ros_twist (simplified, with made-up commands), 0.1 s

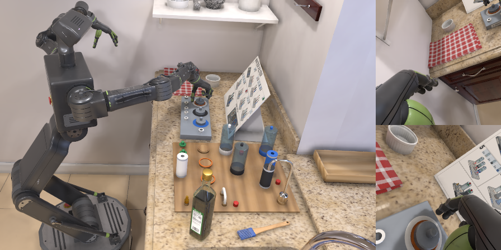R 671 19 66, -1 0 -100, 99 13 0, 82, tips 15 -2 125, 24 95 126, 6 96 125, -10 41 65, -22 39 59. L 261 404 250, 0 -1 -100, -100 0 0, 96, tips 15 12 123, 21 -106 124, 4 -106 125, -13 -107 122, -28 -104 102. Base. Camera -95 -1439 1022, 36 74 -57, 92 -39 7

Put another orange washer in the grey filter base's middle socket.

right_twist: {linear: {x: -0.116, y: -0.155, z: 0.090}, angular: {x: 0.00, y: 0.00, z: -0.32}}
right_gripper: {position: 0.082}
right_thumb: {thumb_x: 0.000, thumb_y: 0.000, thumb_z: 0.000}
right_index: {index_x: 0.000, index_y: 0.000, index_z: 0.000}
right_middle: {middle_x: 0.000, middle_y: 0.000, middle_z: 0.000}
right_ring: {ring_x: 0.000, ring_y: 0.000, ring_z: 0.000}
right_little: {little_x: 0.000, little_y: 0.000, little_z: 0.000}
left_twist: {linear: {x: 0.000, y: 0.000, z: 0.000}, angular: {x: 0.00, y: 0.00, z: 0.00}}
left_gripper: {position: 0.096}
left_thumb: {thumb_x: 0.000, thumb_y: 0.000, thumb_z: 0.000}
left_index: {index_x: 0.000, index_y: 0.000, index_z: 0.000}
left_middle: {middle_x: 0.000, middle_y: 0.000, middle_z: 0.000}
left_ring: {ring_x: 0.000, ring_y: 0.000, ring_z: 0.000}
left_little: {little_x: 0.000, little_y: 0.000, little_z: 0.000}
cmd_vel: {linear: {x: 0.000, y: 0.000}, angular: {z: 0.00}}
